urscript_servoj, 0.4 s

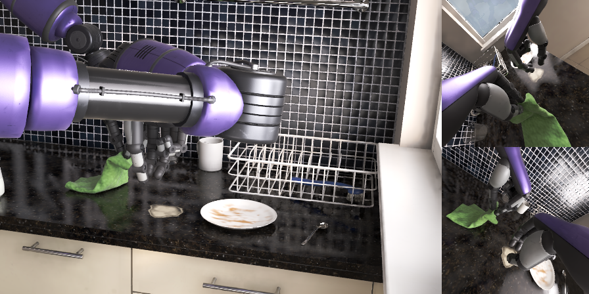R joints 85 6 -91 104 -133 74 -111, 634 197 112, 1 1 -100, 84 54 1, 24, tips 26 57 218, 41 107 219, 11 107 219, -17 71 116, -37 68 104. L joints -43 123 26 118 102 -24 -1, 656 386 122, -4 2 -100, -70 71 4, 0, tips 25 -63 218, 42 -88 220, 11 -90 220, -18 -75 98, -39 -73 89. Torso joints 505. Camera -12 -1170 614, 52 81 -27, 85 -53 4
servoj([1.4772, 0.1104, -1.5865, 1.8064, -2.3157, 1.3001, -1.9331]) # right
rq_move(219) # right
set_thumb([0.026, 0.057, 0.218]) # right
set_index([0.041, 0.107, 0.219]) # right
set_middle([0.011, 0.107, 0.219]) # right
set_ring([-0.017, 0.071, 0.116]) # right
set_little([-0.037, 0.068, 0.104]) # right
servoj([-0.7475, 2.1497, 0.4515, 2.0630, 1.7889, -0.4147, -0.0245]) # left
rq_move(255) # left
set_thumb([0.025, -0.063, 0.218]) # left
set_index([0.042, -0.088, 0.220]) # left
set_middle([0.011, -0.090, 0.220]) # left
set_ring([-0.018, -0.075, 0.098]) # left
set_little([-0.039, -0.073, 0.089]) # left
set_torso([0.505])

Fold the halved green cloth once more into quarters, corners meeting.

servoj([1.4775, 0.1101, -1.5861, 1.8058, -2.3133, 1.3000, -1.9346]) # right
set_little([-0.036, 0.068, 0.105]) # right
servoj([-0.8561, 2.2724, 0.4318, 2.0138, 1.6674, -0.2428, 0.1263]) # left
set_thumb([0.028, -0.087, 0.210]) # left
set_index([0.039, -0.077, 0.215]) # left
set_middle([0.010, -0.079, 0.214]) # left
set_little([-0.038, -0.073, 0.089]) # left
